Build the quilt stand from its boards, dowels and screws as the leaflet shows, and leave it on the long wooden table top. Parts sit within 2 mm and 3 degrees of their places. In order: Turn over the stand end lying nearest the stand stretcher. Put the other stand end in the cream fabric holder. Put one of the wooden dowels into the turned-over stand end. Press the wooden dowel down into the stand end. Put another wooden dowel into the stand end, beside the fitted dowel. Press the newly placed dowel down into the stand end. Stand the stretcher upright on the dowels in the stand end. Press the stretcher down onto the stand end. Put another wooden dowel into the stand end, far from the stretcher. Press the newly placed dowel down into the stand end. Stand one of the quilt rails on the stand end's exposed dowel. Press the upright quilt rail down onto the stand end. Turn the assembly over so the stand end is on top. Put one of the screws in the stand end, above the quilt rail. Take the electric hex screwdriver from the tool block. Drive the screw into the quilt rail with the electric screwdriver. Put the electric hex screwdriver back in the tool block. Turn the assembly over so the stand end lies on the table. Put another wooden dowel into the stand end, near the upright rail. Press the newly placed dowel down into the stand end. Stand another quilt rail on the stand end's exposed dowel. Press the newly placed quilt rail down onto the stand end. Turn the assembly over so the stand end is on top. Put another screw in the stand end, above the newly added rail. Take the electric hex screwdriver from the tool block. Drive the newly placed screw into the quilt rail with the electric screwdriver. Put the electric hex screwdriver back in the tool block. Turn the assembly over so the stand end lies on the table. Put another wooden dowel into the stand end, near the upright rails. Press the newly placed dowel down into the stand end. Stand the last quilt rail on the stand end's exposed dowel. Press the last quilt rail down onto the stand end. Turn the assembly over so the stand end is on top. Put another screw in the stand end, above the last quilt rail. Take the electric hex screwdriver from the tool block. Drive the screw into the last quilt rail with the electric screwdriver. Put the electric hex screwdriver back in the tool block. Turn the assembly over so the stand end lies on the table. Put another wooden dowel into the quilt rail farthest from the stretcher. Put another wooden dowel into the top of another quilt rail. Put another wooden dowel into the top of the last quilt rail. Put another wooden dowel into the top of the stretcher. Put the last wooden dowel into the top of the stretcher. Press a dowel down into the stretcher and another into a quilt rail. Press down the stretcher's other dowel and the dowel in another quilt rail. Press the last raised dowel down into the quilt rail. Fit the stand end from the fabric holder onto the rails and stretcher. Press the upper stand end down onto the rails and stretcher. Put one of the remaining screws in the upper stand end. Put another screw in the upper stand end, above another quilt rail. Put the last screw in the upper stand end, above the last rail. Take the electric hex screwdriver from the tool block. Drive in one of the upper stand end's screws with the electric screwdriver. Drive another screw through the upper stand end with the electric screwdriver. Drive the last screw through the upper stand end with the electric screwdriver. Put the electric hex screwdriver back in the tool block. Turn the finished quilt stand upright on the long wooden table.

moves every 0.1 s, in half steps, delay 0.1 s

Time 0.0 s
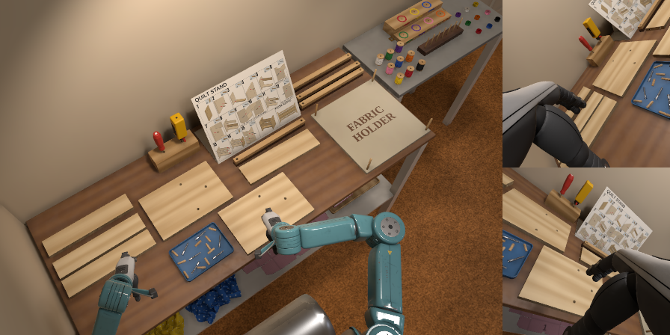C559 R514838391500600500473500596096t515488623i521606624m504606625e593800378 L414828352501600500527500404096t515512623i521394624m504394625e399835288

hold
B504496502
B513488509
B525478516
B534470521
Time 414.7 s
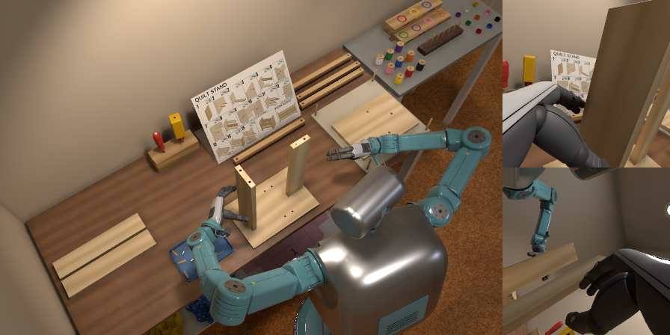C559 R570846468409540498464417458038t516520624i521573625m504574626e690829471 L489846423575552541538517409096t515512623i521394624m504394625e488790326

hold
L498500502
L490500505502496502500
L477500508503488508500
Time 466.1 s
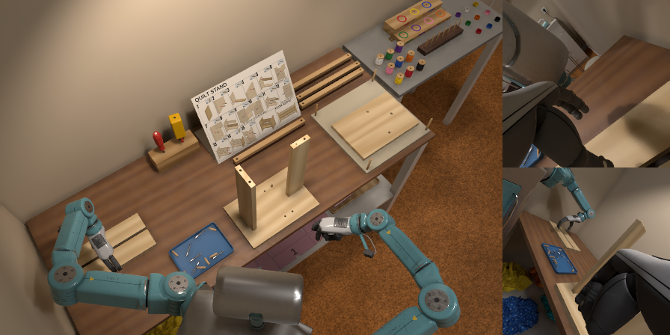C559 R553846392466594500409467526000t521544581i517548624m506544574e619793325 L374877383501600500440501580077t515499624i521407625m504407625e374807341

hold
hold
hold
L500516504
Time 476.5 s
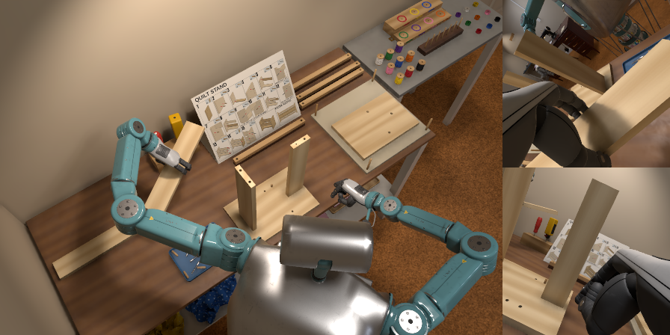C559 R567859436446582520462455581000t521544581i517548624m506544574e652805365 L436831456509597524405502531064t515491625i522413625m504413625e416790387

R469538511497524510500 L549422562503466466500
R481524506497516506500 L549418558501468464500
R492512503 L546414552499470460500
L542410546496474457500
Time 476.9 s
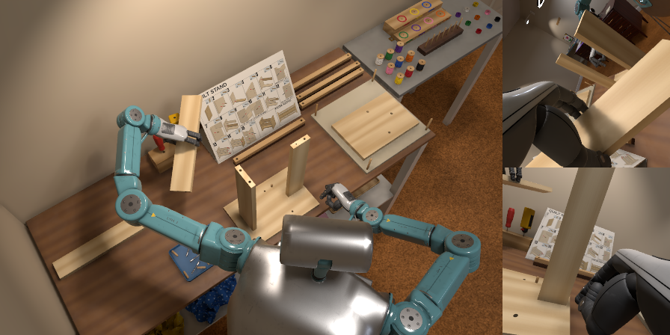C559 R562866438444579527478455586000t521544581i517548624m506544574e648811367 L446814469527592529404525508064t515492625i522413625m504413625e418792394

R500500500500502500500 L537406541494476455500
L533404537492478453500
L528402530490482449500
L524402524487486447500
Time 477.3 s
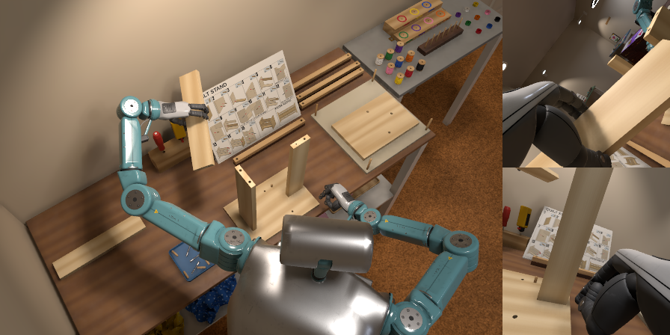C559 R561867439445579528479455587000t521544581i517548624m506544574e648811368 L455794478551581530417555490064t515492625i522414625m504413625e421794401

L523410518484490450500
L525426514480496454500t504459490i498527496m501514498
L545472512469506467500
L568518508460516480500
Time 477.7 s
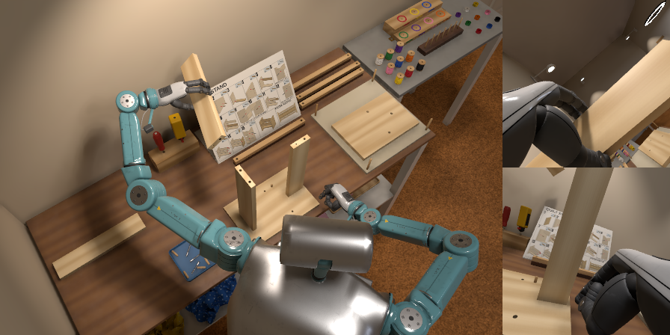C559 R561867439445579528479455587000t521544581i517548624m506544574e648811368 L461777481574563523442578477064t515492625i521413625m504413625e425796406

L582552503453522492500
L582564499450524496500
L579568493450522498500
L577570489448522500500
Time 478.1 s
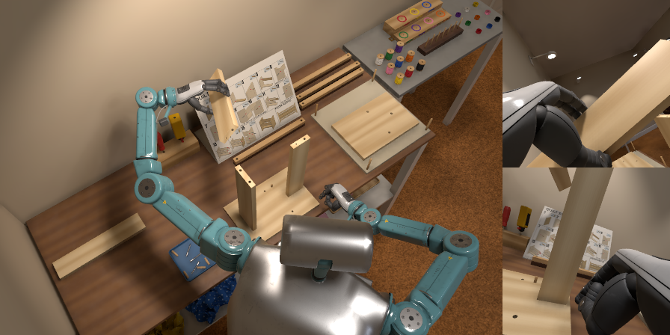C559 R561867439445579527479455587000t521544581i517548624m506544574e648811368 L478788480579560489441570460064t516492625i521413625m504413625e430800412

L572570484448522500500
L570570482448522502500e530544523
L566570478448520502500e530554521
L562572475446518501500e531560517
